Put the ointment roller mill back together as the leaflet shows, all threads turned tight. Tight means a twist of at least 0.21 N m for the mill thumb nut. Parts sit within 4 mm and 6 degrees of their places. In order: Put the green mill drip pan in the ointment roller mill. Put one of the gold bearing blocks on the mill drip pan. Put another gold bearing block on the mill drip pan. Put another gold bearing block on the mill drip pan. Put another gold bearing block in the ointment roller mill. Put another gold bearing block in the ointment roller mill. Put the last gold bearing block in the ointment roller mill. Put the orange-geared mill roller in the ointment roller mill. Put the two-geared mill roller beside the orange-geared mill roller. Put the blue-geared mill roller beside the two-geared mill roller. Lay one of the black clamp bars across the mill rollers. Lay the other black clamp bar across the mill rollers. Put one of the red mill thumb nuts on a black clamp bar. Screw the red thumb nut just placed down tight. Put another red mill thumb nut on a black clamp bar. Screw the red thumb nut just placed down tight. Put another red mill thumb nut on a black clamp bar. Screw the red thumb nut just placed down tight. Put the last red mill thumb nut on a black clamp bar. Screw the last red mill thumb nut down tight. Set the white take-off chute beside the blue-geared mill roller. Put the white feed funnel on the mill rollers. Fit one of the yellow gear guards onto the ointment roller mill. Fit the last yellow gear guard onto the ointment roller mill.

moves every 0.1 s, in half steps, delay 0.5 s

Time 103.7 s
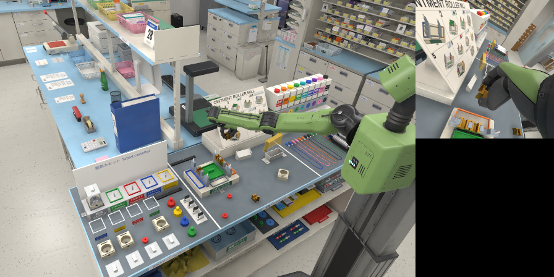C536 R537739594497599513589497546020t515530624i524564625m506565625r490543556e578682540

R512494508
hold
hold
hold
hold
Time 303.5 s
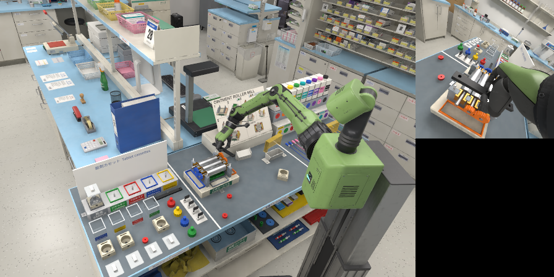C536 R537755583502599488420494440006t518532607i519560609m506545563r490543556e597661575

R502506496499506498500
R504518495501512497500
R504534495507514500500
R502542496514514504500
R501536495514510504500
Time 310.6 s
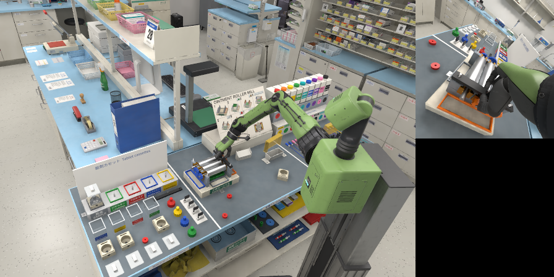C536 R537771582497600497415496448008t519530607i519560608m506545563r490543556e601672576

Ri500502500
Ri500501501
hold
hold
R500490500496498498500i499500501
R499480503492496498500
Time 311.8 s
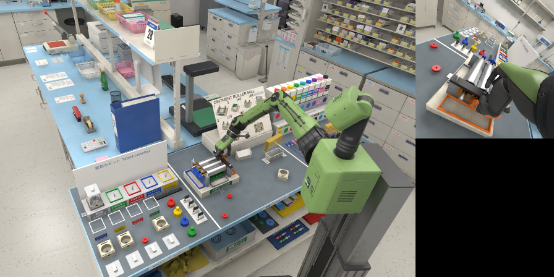C536 R537768582499600493416495446013t519528607i518566609m506545563r490543556e600671576

Rm500500502
Rm500500502r500499501
Rm500500501
Rt500498504i499504505
Rt500488513i498516514
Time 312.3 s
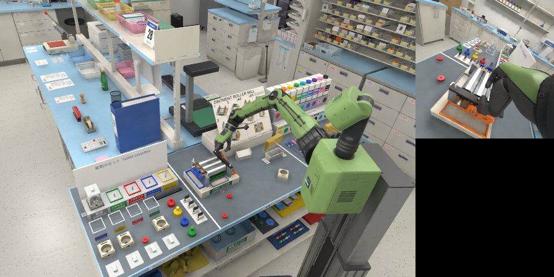C536 R536760582503598483419492442012t518528607i517566608m506544572r490541564e598669575

Rt499473517i497530516
Rt498468513i499533509
Rt498472504
Rt498484499i501510499
hold
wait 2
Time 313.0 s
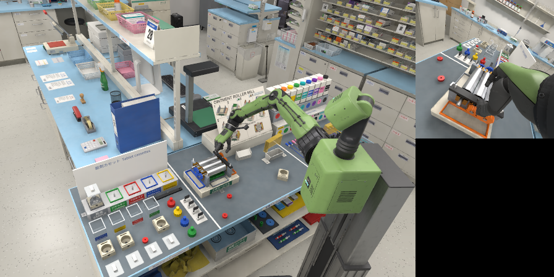C536 R536760582503598483419492442041t518510622i514589624m506543574r490540566e598669575

R479494492501508502500t500508501i500496501
R454488481501516502500t500511501i500489501
R433484472504526502500t500514501i500489501
R424484466505534504500t500513500i500486500
R428488464503538505500t500512500i500487500
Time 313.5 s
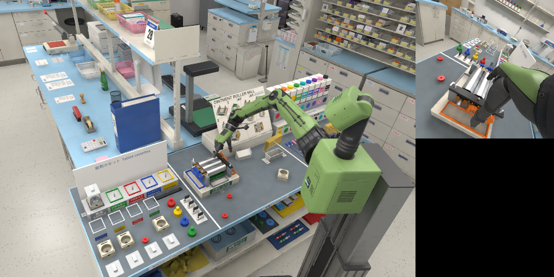C536 R537760582503598483419492442072t515488623i515606624m506543574r490540566e598669575

R440492465504538507500t500513500i500487500
R451494468505536509500t500514500i500487500
R459496470505536509500t500512500i500487500
R469498472504536511500t500509500i500488500
R480498474505536513500t500508500i500490500
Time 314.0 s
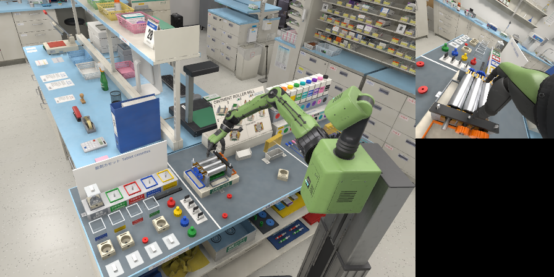C536 R524757577498599485410492457051t515502624i515593625m506543574r490540566e595666575

R490498478505536513500t500508500i500496500
R495498484506534515500t500503500i500496500
R504498491506534515500t500503500
R510496494506534515500t500503499i500495499m500500499
R516496500505534513500t500502500i500499500m500501500
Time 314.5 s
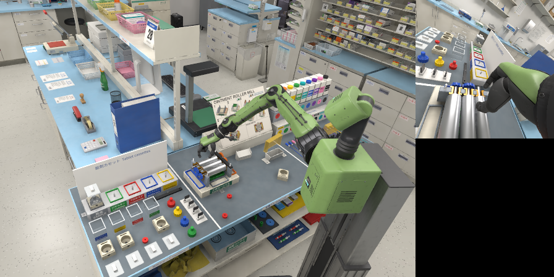C536 R511756569487599491402486489022t515521624i515572625m506543574r490540566e595664574

R519500505505534513500t500504499i500497499m500500499
R518502508503530510500t500499500i500502500m500500501
R516506507502524508500t500499500i500501500
R507504505502514503500
R503502501
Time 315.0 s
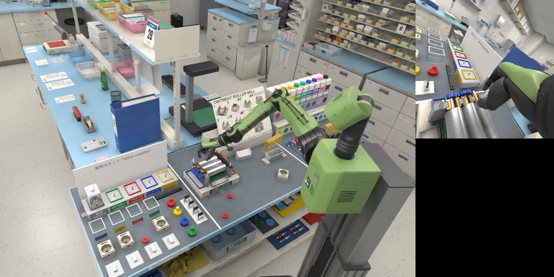C536 R510755565472596504406472522011t515528624i515564625m506543574r490540566e604673577

hold
hold
B500500501
B500500507
B500500518
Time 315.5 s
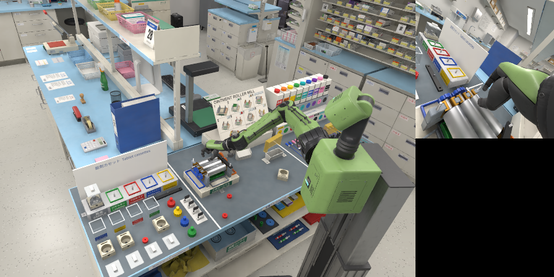C536 R514756567468594512415465540011t515528624i516565625m506543574r490540566e612685576

R498500497 B500500533
R498500497500500500500 B500500546
R498500496 B500500557
B500500565
B500500571
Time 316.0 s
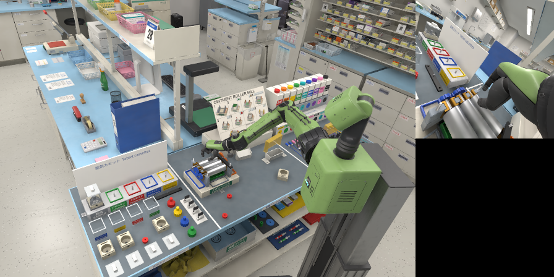C536 R512756566468594512414466539011t515528624i516565625m506543575r490540566e609684576

B500500575
R499500498 B500500577
B500500576
B500500571
B500500565
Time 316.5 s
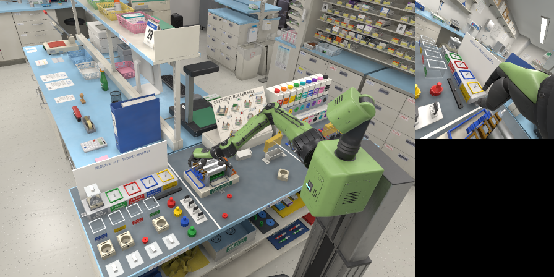C536 R492756539466594505409465521011t515528624i516565625m506543575r490540566e583685567

B500500557
B500500547
B500500535
B500500522
R500500502
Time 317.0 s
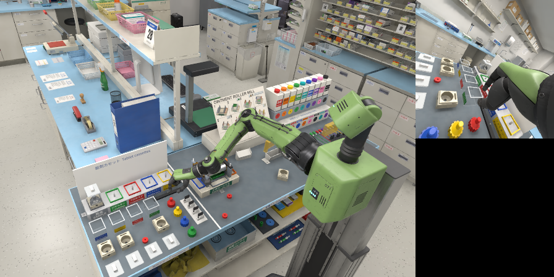C536 R474756497466594496406465496011t515528624i516565625m506543575r490540566e555685548

B504500500
B511500498
B520500499
B527500500
B534500500
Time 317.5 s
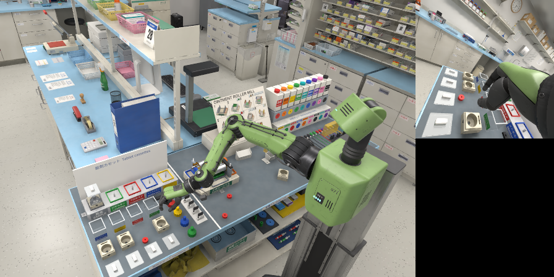C536 R469756474466594491408465483011t515528624i516565625m506543575r490540566e544685538

B541500500
R500500500 B547500500
B553500500
B558500500
B563500500
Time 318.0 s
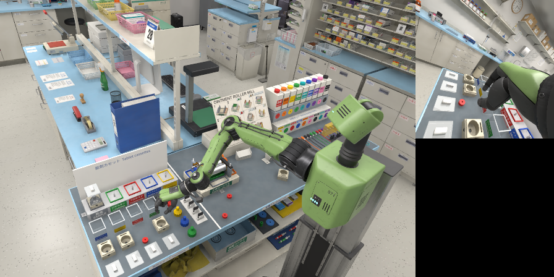C536 R462756469466594491408465483011t515528624i516565625m506543575r490540566e536685531

B566500500
B569500500
B571500500
B573500500
B574500500
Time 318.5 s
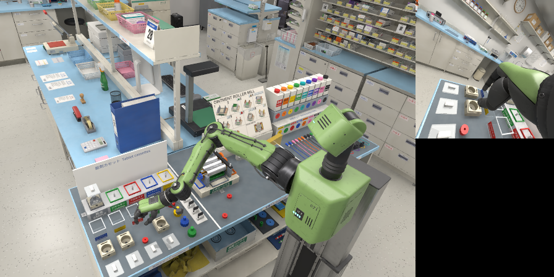C536 R444756454466594491408465483011t515528624i516565625m506543575r490540566e518685518

B573500500
B571500500
B570500500
B567500500
B563500500
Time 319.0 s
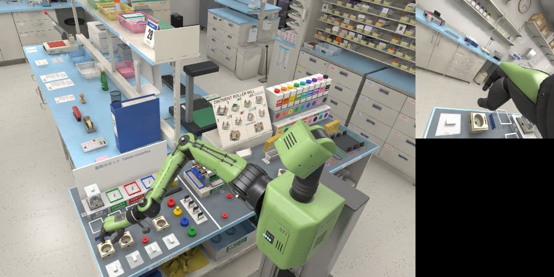C536 R415756430467594491408465483011t515528624i516565625m506543575r490540566e490685494

B559500500
B554500500
B548500500
B542500500
B536500500
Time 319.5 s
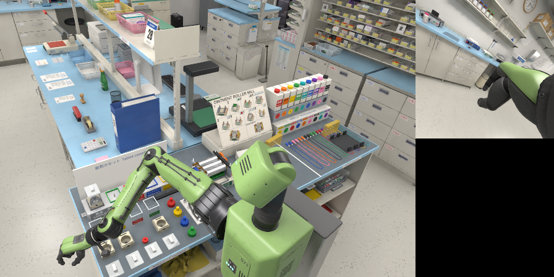C536 R385756406467594491408466483011t515528624i516565625m506543575r490540566e460685470

B529500500
B521500500
B513500500
hold
B501500495
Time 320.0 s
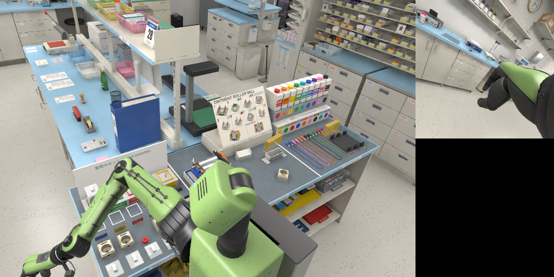C536 R362756387467594491408466483011t515528624i516565625m506543575r490540566e436685450

B500500487
B500500475
B500500464
B500500454
B500500446
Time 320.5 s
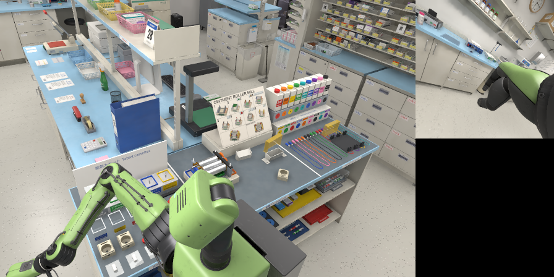C536 R356756382467594491408466483011t515528624i516565625m506543575r490540566e431685447

R502500502 B500500438
R500500502 B500500432
R500500502500502500500 B500500426
B500500422
B500500419
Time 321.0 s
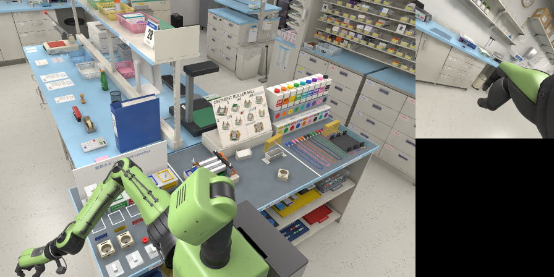C536 R360756402466594495406466494011t515528624i516565625m506543575r490540566e444685459

B500500419
B500500419
B500500421
B500500423
B500500428
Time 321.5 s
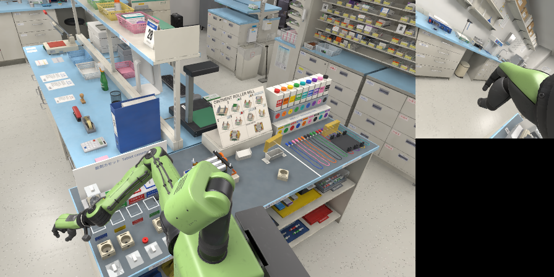C536 R377756444466594505408466520011t515528624i516565625m506543575r490540566e474685476

B500500434
B500500443
B500500451
B500500460
R497498497 B500500469
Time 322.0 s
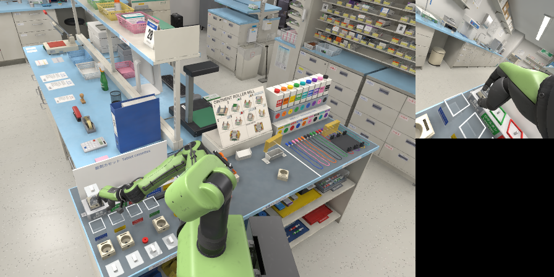C536 R405756480468594513417466543011t515528624i516565625m506543575r490540566e503685485

B500500480
B500500491
R499500499500498500500
hold
hold
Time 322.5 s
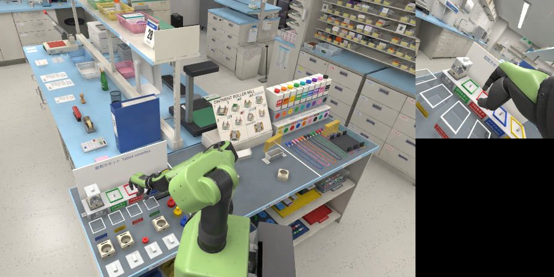C536 R432756501472594520427466560011t515528624i516565625m506543575r490540566e529685486

hold
R501500499500500500500
hold
hold
R506506508499508501500
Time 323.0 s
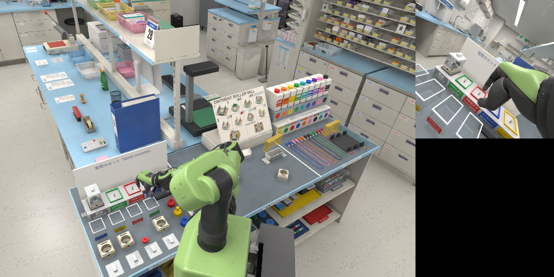C536 R437756504472594520429466562011t515528624i516565625m506543575r490540566e534685486

R515510519496518504500
R523516531494528506500
R528520538493534507500
R531524538492538509500
R530524535493538507500
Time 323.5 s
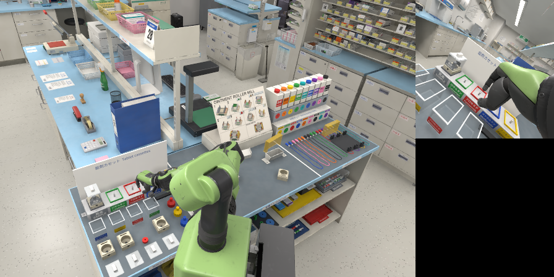C536 R437756504472594520429466562011t515528624i516565625m506543575r490540566e534685486

R532524533493538507500
R532524530493538507500
R532522530494540506500
R529522528494538506500
R529522525494538506500
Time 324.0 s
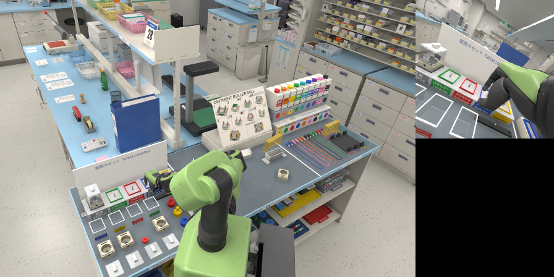C536 R445762514472593523455466583011t515528624i516565625m506543575r490540566e538696482

R527520523494538506500
R526518522494540506500
R523516519494538506500
R522516515494538506500
R520514517494538506500
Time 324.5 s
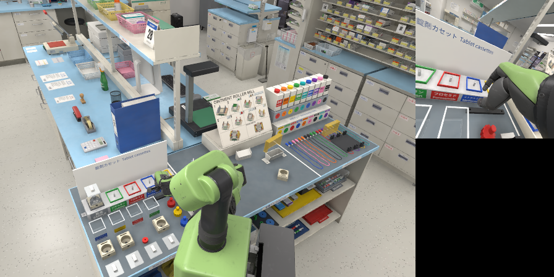C536 R453768522475593527489470595011t515528624i516565625m506543575r490540566e539708476

R517514514494538506500
R513512512494538506500
R512510511495538509500
R509510511495538509500
R507512510493538507500
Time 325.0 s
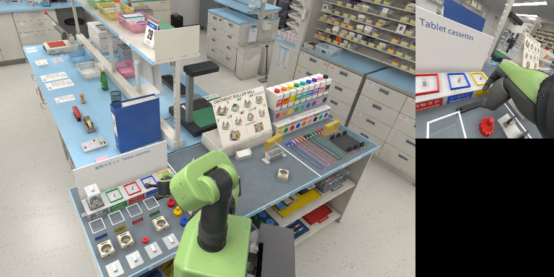C536 R459773526480593529521475594011t515528624i516565625m506543575r490540566e535717472

R506512511492538506500
R504514510492538506500
R504514510493538507500
R504516510494534506500
R503518511493530504500
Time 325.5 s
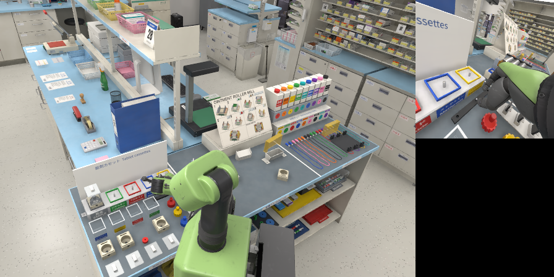C536 R462777530485594531557483580011t515528624i516565625m506543575r490540566e524725468

R504516510494524503500
R503514506496516502500
R504508501499508501500
hold
hold
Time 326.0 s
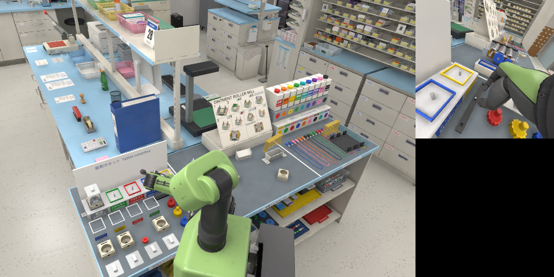C536 R464782533489595528581492558011t515528624i516565625m506543575r490540566e511728466

R500498500
hold
hold
R502512507499498501500
R503526514499496501500
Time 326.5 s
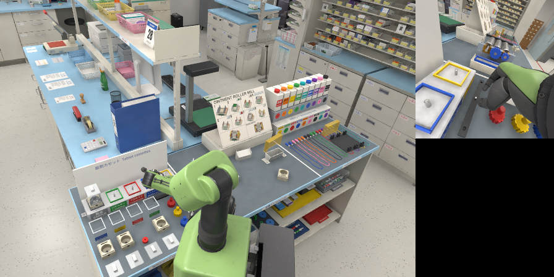C536 R464783533490596528585494552011t515528624i516565625m506543575r490540566e508728466

R502538516496496504500
R497542514496498504500
R496536510496498504500
R497526506497498503500
R497512503500500503500
R500504500
R501504499500500500500
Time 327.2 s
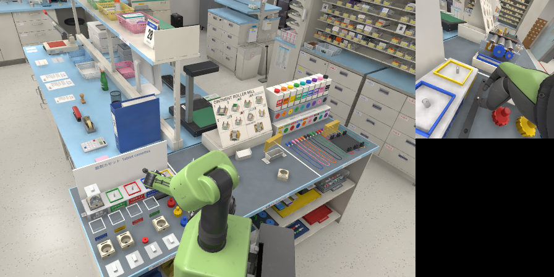C536 R465788536488596526584496554011t515528624i516565625m506543575r490540566e506728465

Rt500502501i500498501
Rt500503501i500497501
Ri500496500
Rt500504500i500493500
Rt500505500i500493500
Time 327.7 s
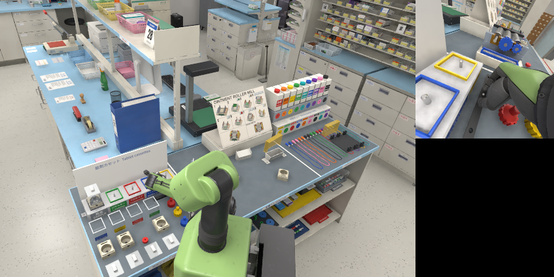C536 R464794537485596524584500554010t515529624i516565625m506543575r490540566e503728465

Rt500506500
Ri501494500
Rt500506499i500498499
Rt500507499i500498499
Rt500507499i500499498
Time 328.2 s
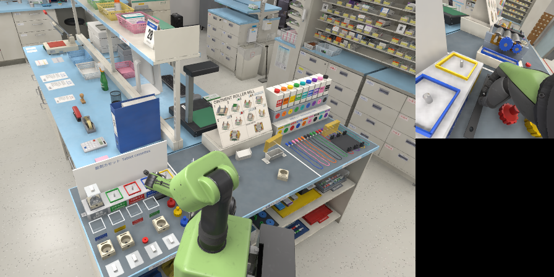C536 R463794537485596524584500555005t515532625i516560626m506543575r490540566e503728465

Ri500500499
Rt500503499i502490497
Rt500507497i503484496m500500497r500501498
Rt500512495i503479493r500500497
Rt501514494m500500497
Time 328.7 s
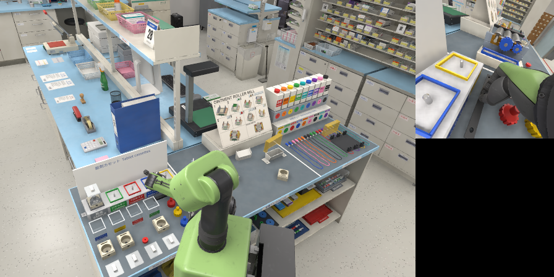C536 R463794538485596524584500555000t515539625i516556627m506543575r490540566e503728465

Rm500500497r500500497
Rm500500497r500500497
Rm500500497
Rm500500497r500500497
Rm500500497
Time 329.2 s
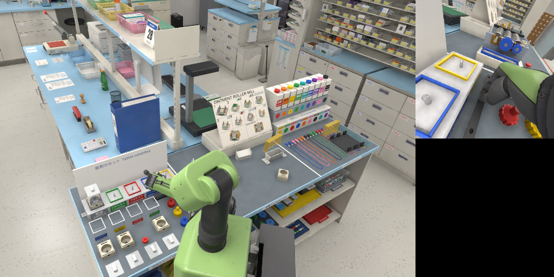C536 R463794538485596524584500555000t515540624i517550625m506544572r490540564e503728465

R504500498m500500497r500501497
R507500498501500499500m500500497
R511500500t501504499i501493498m500500497r500501497
R513500498504500498500t501501500i501497499m500501498r500501499
R514500497m500501501r500501501
R514500497503500497500t500502499i501497499m500500503r500500503
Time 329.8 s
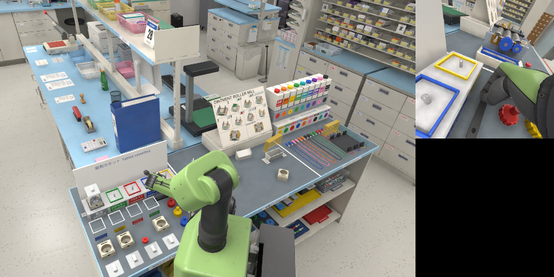C536 R464794537485596524584500555000t515541623i517550625m506544567r490540559e503728465

R514502497503500497500t500504498i501495498m500500504r500500503
R514502500t500503498i501496498
R516502498504500498500i500496499r500500502
R513500498t500506498i501494498m500500499r499500500
R513500498503498500500t500502499i500497499m500500499
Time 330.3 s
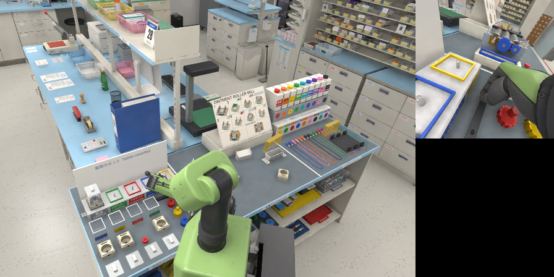C536 R466794537486596526584497555000t516539624i517551625m506544564r490542557e507729465

R511500497503498500500t500504499i501496498m500499500
R511502497503500500500t500502499i500499499m500500501
R510502498503500500500r501500501
Ri500501500
hold
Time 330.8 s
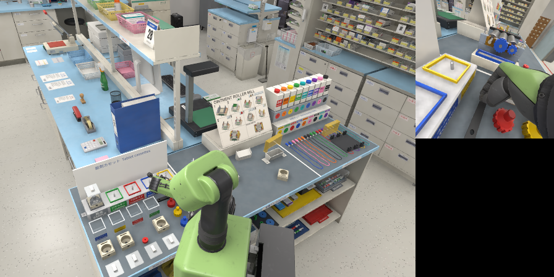C536 R469794537487595528584495555000t515539623i518549625m506544567r490542560e511729465

Rt500505498i500499499
Rt500504499i500500499m500500501r500499500
Rt500503499i500501500
R501490496501500499500
R503478491503500497500
